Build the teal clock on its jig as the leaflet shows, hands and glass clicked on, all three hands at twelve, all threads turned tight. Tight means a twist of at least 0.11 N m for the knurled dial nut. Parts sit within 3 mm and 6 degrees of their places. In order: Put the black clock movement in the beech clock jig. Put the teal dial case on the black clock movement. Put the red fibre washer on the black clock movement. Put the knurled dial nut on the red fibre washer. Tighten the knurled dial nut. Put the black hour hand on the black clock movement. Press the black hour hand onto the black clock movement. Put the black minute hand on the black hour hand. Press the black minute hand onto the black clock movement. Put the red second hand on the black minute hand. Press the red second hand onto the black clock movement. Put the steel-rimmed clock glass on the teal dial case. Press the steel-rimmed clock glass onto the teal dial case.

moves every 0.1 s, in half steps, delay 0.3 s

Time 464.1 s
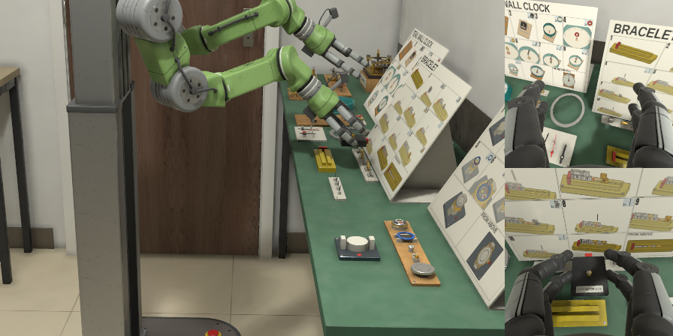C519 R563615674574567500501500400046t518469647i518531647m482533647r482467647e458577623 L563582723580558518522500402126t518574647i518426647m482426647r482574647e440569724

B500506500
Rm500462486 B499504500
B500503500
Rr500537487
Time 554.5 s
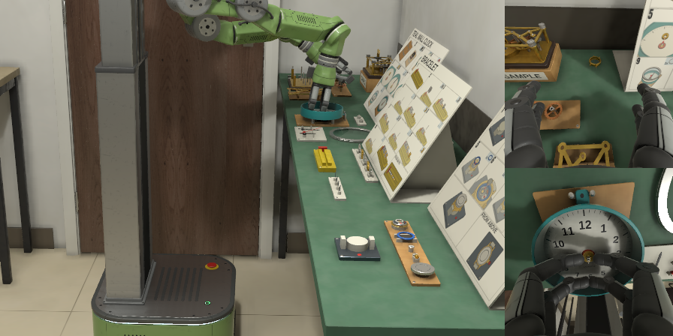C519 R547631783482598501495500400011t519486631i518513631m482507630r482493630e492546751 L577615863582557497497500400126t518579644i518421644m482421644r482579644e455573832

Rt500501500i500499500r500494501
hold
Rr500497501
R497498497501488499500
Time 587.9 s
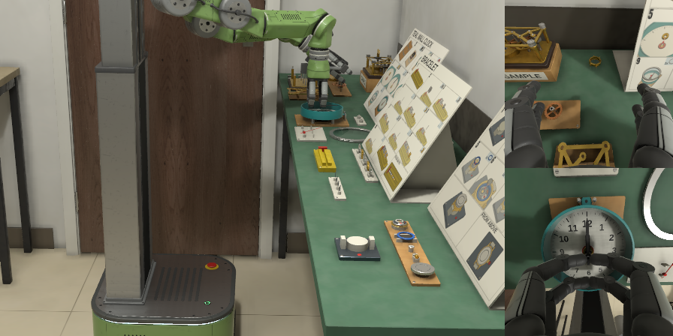C519 R547627783500600500501500400003t518490630i518509631m482506630r482494630e480551747 L577615863582557497497500400126t518579644i518421644m482421644r482579644e456570832

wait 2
R497500497
R496504498500498500500
R496506498
R496508498
R497508500
R499508499
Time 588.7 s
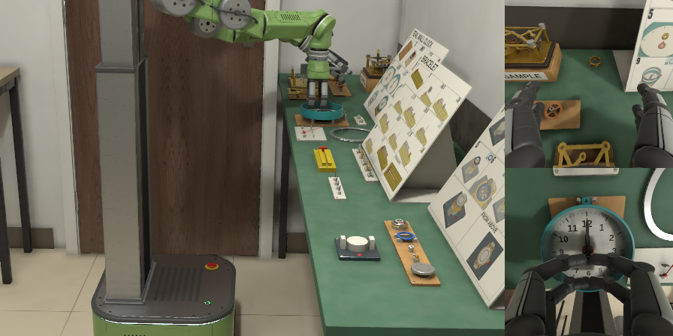C519 R547628783500600500502500400003t518490630i518509631m482506630r482494630e480551747 L577615863582557497497500400126t518579644i518421644m482421644r482579644e456570832

R499506499
hold
hold
Rt500503498i500496498r500503498
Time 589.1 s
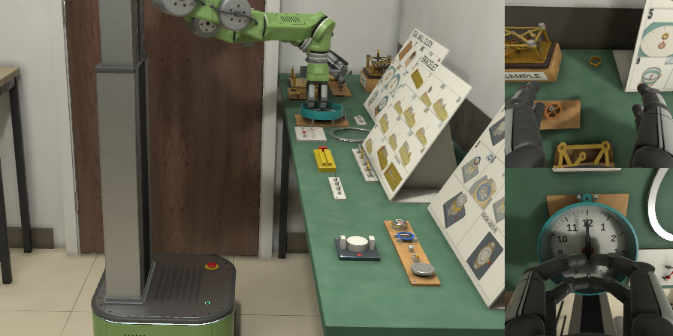C519 R547630783500600500502500400003t518490630i518509631m482506630r482494630e480552747 L577615863582557497497500400126t518579644i518421644m482421644r482579644e456570832

Rt500501500i500498500m500499500r500501500
Rt500499500i500501500m500501500r500499500
Rt500498500
Rt500497500i500503500m500502500r500498500
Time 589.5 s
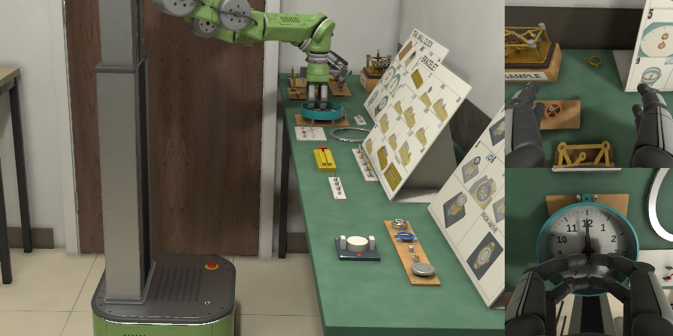C519 R547630783500600500502500400003t518490630i518509631m482506630r482494630e480552747 L577615863582557497497500400126t518579644i518421644m482421644r482579644e456570832

Rt500497500i500504500m500503500r500497500
Rt500497500i500504500m500504500r500496500
Rm500505500r500495500
Rt500499500r500496500
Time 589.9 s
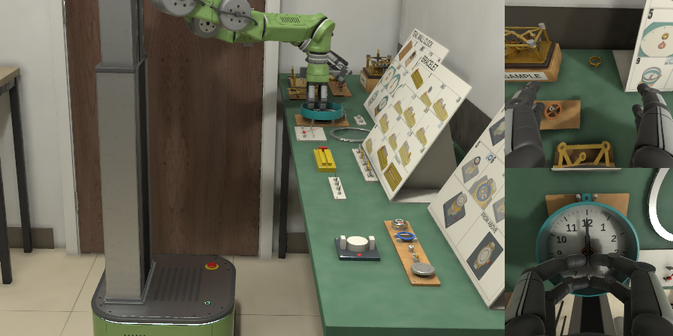C519 R547630783500600500502500400007t518488630i518511631m482508630r482492630e480552747 L577615863582557497497500400126t518579644i518421644m482421644r482579644e456570832

hold
R500498500
R507498499r500499500
R516498499
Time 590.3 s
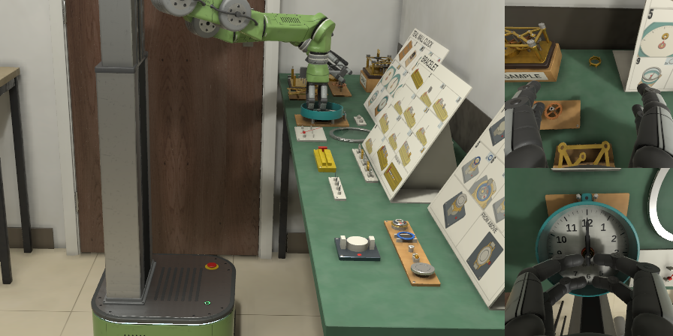C519 R547630783500600500502500400012t518486630i518514631m482513630r482487630e480552747 L577615863582557497497500400126t518579644i518421644m482421644r482579644e456570832

R521498499
R521498499
R518500499
R517498500503502500500
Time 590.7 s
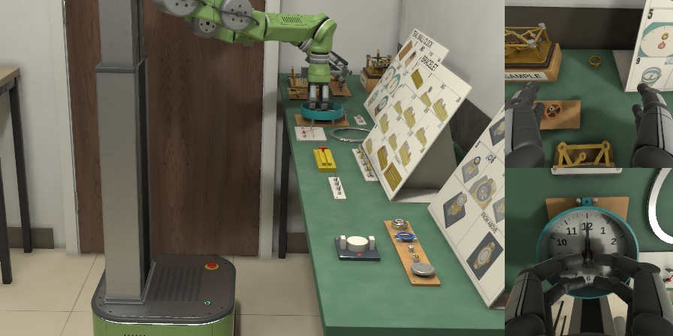C519 R549630783500600500502500400012t518486630i518514631m482513630r482486630e483552748 L577615863582557497497500400126t518579644i518421644m482421644r482579644e456570832

R511498500
R504498499500500500500
hold
Rt500503500i500497499m500498500r500502500
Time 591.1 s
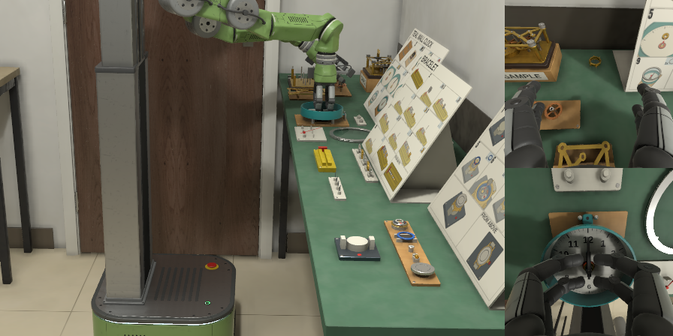C519 R553630783499600501501501400012t518486630i518514631m482513630r482486630e486551749 L577615863582557497497500400126t518579644i518421644m482421644r482579644e456570832

Rt500505500i500495499m500496500r500505500
Ri500495500
Rt500504500i500495500m500496500r500505500
Rt500504500i500496500m500496500r500505500
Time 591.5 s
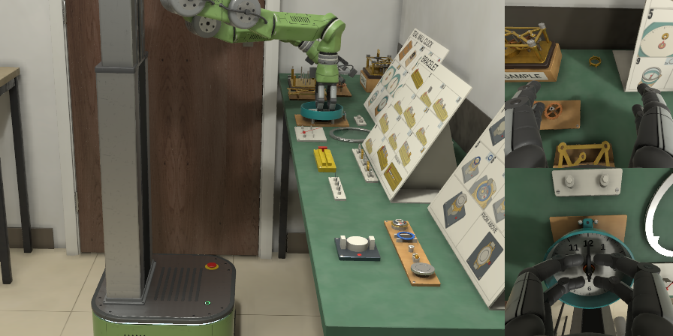C519 R554630783499600500501500400010t518487630i518513631m482513630r482487630e487551749 L577615863582557497497500400126t518579644i518421644m482421644r482579644e456570832

Ri500495500m500496500r500505500
Rt500504500m500496500
Rt500500499i500499499m500499499r500502499
Rt500502498i500496497m500495497r500504497
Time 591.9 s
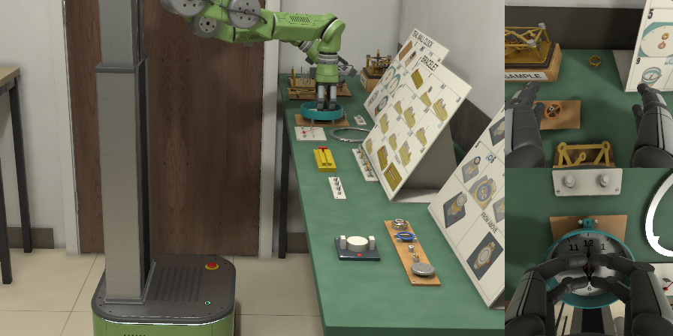C519 R554630783499600500501500400000t518493631i518507631m482508630r482493631e487551749 L577615863582557497497500400126t518579644i518421644m482421644r482579644e456570832

Ri500495496r500505496
Ri500496497r500504497
hold
hold
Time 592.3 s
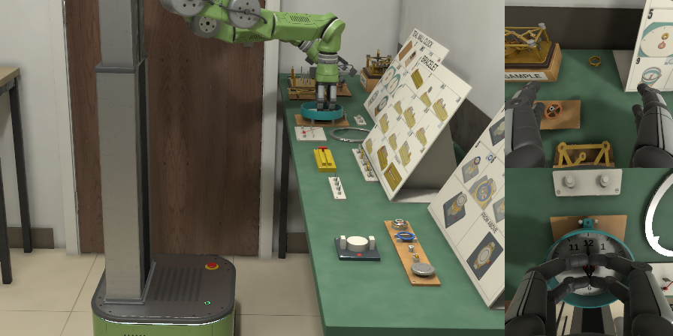C519 R554630783499600500501500400000t518493630i518506630m482508630r482494630e487551749 L577615863582557497497500400126t518579644i518421644m482421644r482579644e456570832

R496504498
R496506498
R496510498
R496514498
R497516497
R496516498
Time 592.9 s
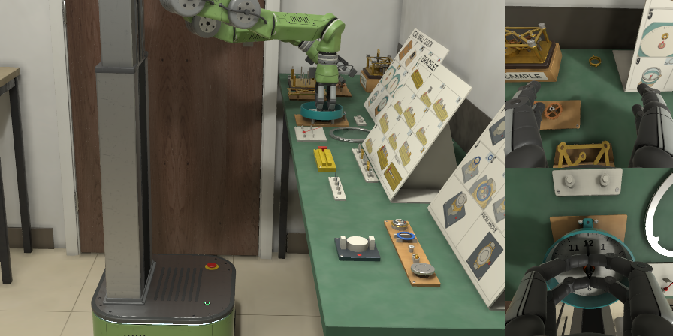C519 R554630784500600500501500400000t518493630i518507630m482507629r482494629e487551749 L577615862582557497497500400126t518579644i518421644m482421644r482579644e456570832

R496516498
hold
R496508498
R496500498t500501500i500497499m500497500r500503500
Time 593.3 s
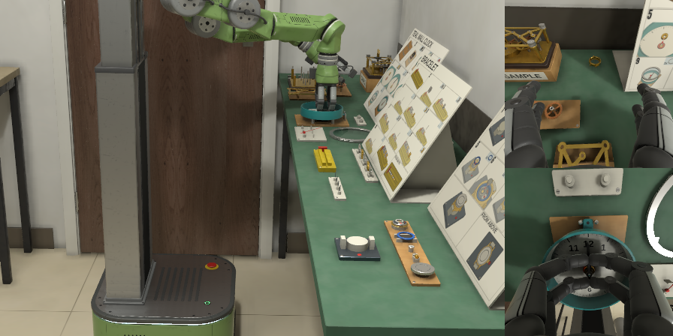C519 R554631784500600500501500400000t518493629i518507629m482508629r482494629e487551749 L576615862582557497497500400126t518579644i518421644m482421644r482579644e456570832

R496498498i500499500m500499500r500501500
Rt500499500i500501500m500500499r500500499
Rt500498500i500502500m500502499r500499499
Rt500497500i500503500m500502499r500497499
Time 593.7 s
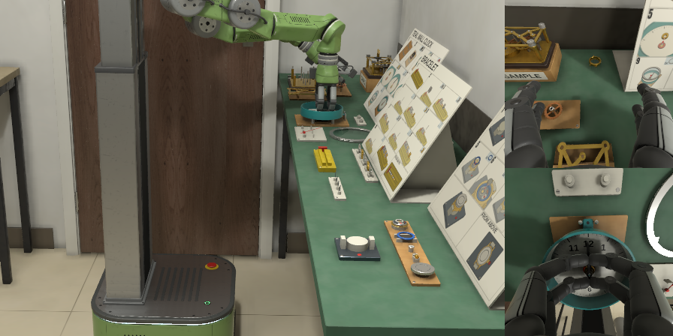C519 R554630784499600500501500400000t518493629i518507630m482507629r482494629e487551749 L577615862582557497497500400126t518579644i518421644m482421644r482579644e456570832

Rt500497500i500503500m500503500r500497500
Rt500496500i500504500m500504500r500495500
Rt500496500i500504500m500503501r500496501
Rt500497501i500504501m500503502r500496502
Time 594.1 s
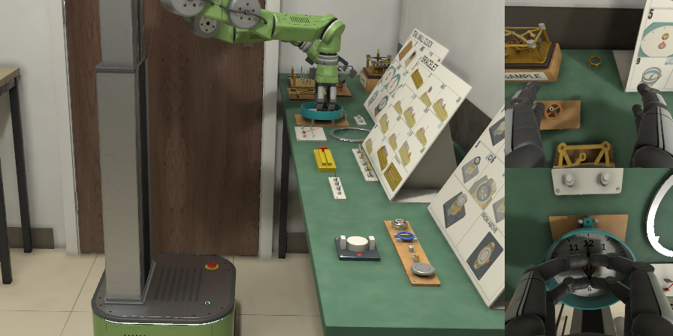C519 R553631784499600500501500400002t518491630i518509630m482509628r482492628e486551749 L577615863582557497497500400126t518579644i518421644m482421644r482579644e456570832

Rt500498501
Rr500498501
hold
Rm500501500
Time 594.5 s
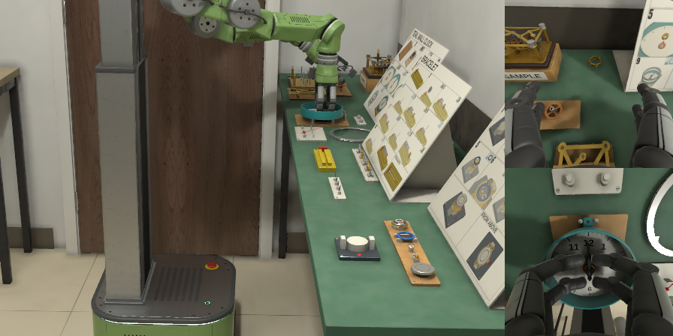C519 R553630784499600500501500400011t518487630i518513630m482513630r482487630e487551749 L577615863582557497497500400126t518579644i518421644m482421644r482579644e456570832

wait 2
R495478486502500496500
R486458469502500490500e459506475
R473462440499502482500e425518453
R461478413499502473500e398526440
R454490394501502469500e378526434
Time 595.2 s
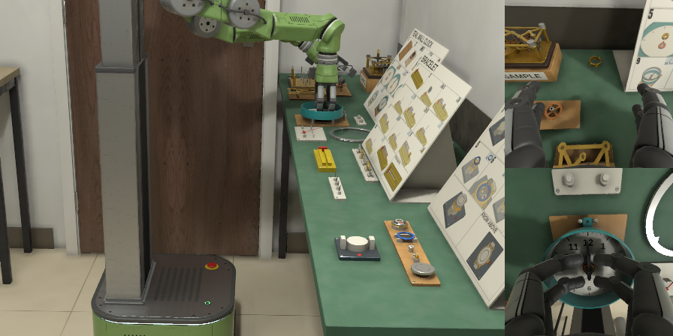C519 R553627782501600501501501400012t518486631i518514630m482514630r482486630e482551746 L577615863582557497497500400126t518579644i518421644m482421644r482579644e456570832

R454494392499502467500e374520438
R457498397498502469500e379514449
R462504409499502470500
R469516424499502476500
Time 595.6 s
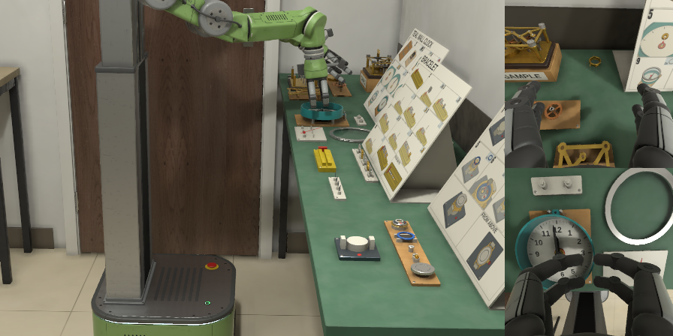C519 R545623761523597501500501400012t518486631i518514630m482514630r482486630e458556734 L576615862582557497496500400126t518579644i518421644m482421644r482579644e456570832

R474528441499502482500e434516486 Le500498500
R484536466497502489500e461524494 Le500496500
R492536486
R499522499
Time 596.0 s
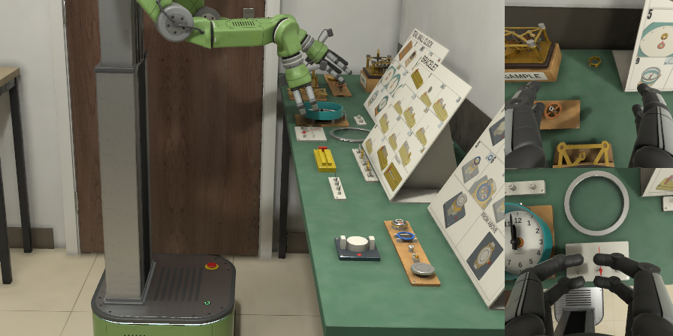C519 R539625746539592500499501400012t518486631i518514630m482514630r482486630e439558728 L577615862582557497497500400126t518579644i518421644m482421644r482579644e456570832

hold
hold
hold
hold
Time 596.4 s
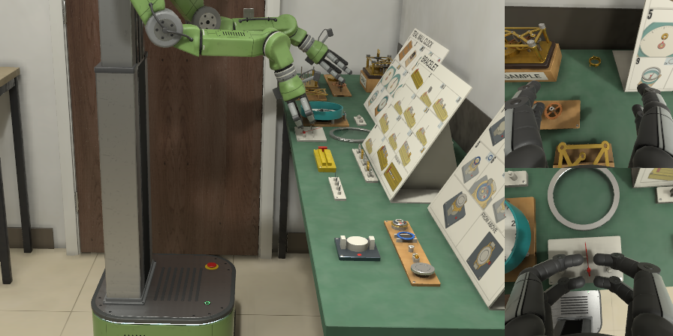C519 R538631743542591499498500400012t518486631i518514630m482514631r482486630e437561728 L577615862582557497497500400126t518579644i518421644m482421644r482579644e456569832

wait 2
R497512497502500496500
R496524498500500492500
R496524498502500493500
R497516500
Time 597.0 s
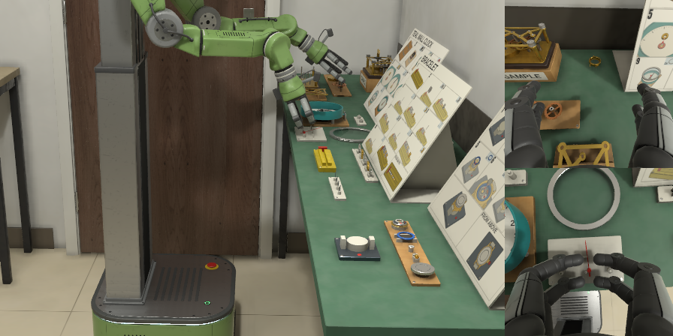C519 R538631744542591499498500400012t518486631i518514630m482514630r482486630e437561728 L577615862582557497497500400126t518579644i518421644m482421644r482579644e456569832

R499510499
hold
hold
Rt500503500i500497500m500498501r500502501
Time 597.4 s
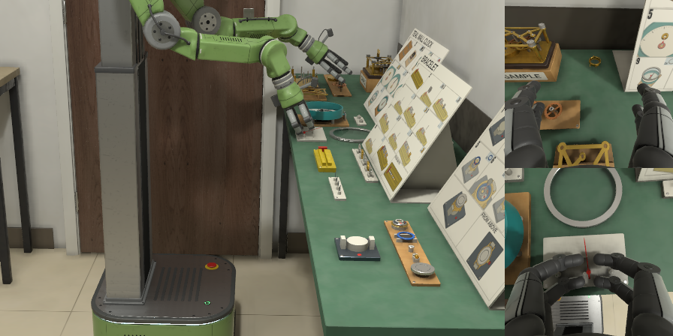C519 R538635743545589500498501400012t518486631i518514630m482514630r482486630e436562727 L577615862582557497497500400126t518579644i518421644m482421644r482579644e456569832

Rt500505500i500495500m500496501r500504501
Rt500505500
Rt500504500i500495500m500496500r500504500
Rt500504500i500495500m500496500r500505500
Ri500495500m500496500
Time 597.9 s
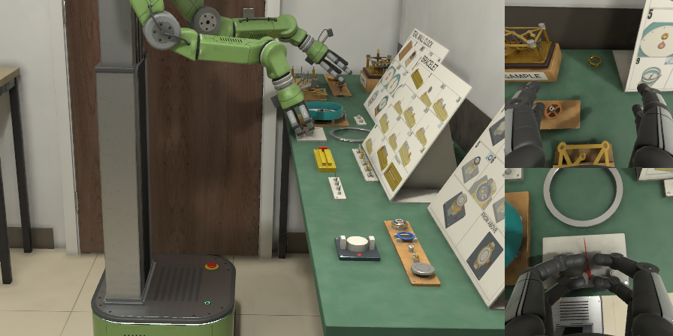C519 R538635743545589500498501400004t518490631i518510630m482511630r482489630e436562727 L577615862582557497497500400126t518579644i518421644m482421644r482579644e456569832

Rt500504500m500496501r500504501
Rt500500499i500499499m500500501r500500501
Rt500502499i500496498m500497499r500503499
Rt500502498i500495497
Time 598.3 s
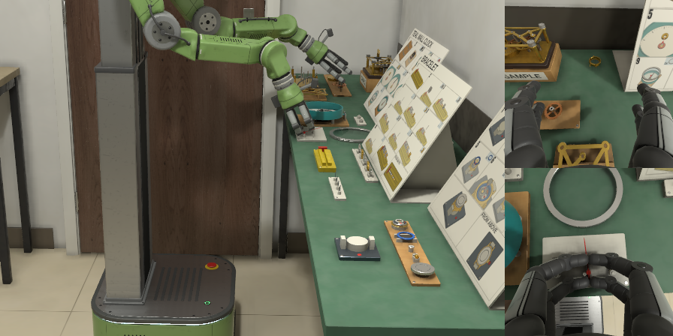C519 R538635743545589500498501400000t518493631i518506631m482507630r482493630e436562727 L577615862582557497497500400126t518579644i518421644m482421644r482579644e456569832

hold
Ri500496498
Rr500503499
hold
hold
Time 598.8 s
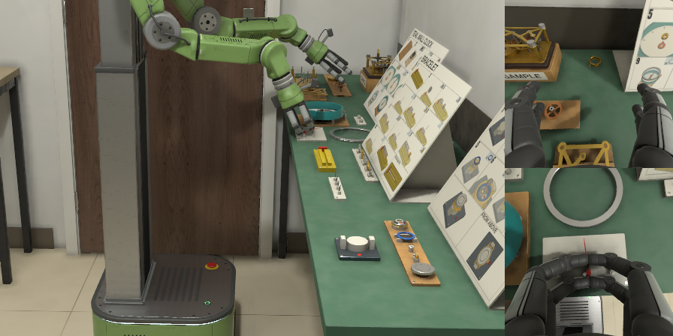C519 R538635743545589500498501400000t518493631i518506630m482507630r482494630e436562727 L577615862582557497497500400126t518579644i518421644m482421644r482579644e456569832

hold
Rt500502499i500497498
hold
hold
Rt500501499
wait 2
R494488500
R494474500
R517464500499496499500
R541466502500494500500
R564476506500492500500
R573488507500490500500
R568498507500490500500m500498499
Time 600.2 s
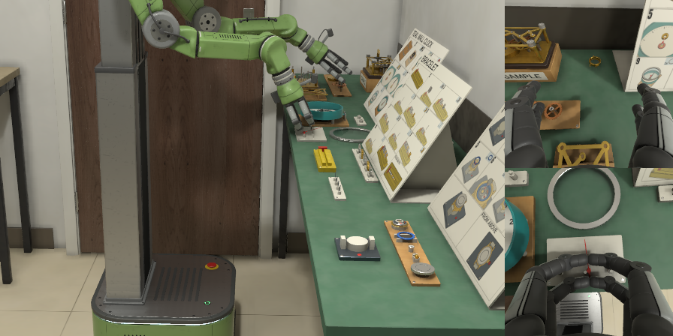C519 R540630744546589500500500400000t518493631i518506630m482507630r482494630e438562728 L577615862582557497497500400126t518579644i518421644m482421644r482579644e456569832

R552504505500492500500r500502499
R527514502i500498499
R503518500
R489514500
